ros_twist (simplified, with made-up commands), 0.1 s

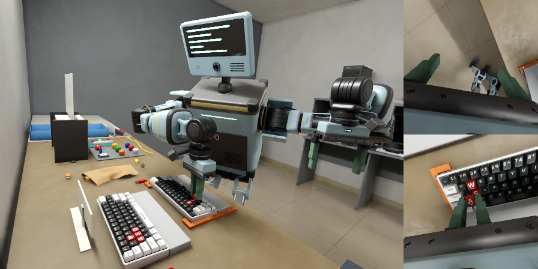R 500 67 62, -1 1 -100, -50 -87 -1, 17. L 401 432 208, 1 0 -100, 34 -94 0, 110. Base. Camera 1053 303 375, -90 -39 -20, -41 91 9

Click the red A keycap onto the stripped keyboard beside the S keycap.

right_twist: {linear: {x: 0.003, y: 0.010, z: -0.008}, angular: {x: -0.03, y: -0.01, z: 0.04}}
right_gripper: {position: 0.013}
left_twist: {linear: {x: 0.000, y: 0.000, z: 0.000}, angular: {x: 0.00, y: 0.00, z: 0.00}}
left_gripper: {position: 0.110}
cmd_vel: {linear: {x: 0.000, y: 0.000}, angular: {z: 0.00}}
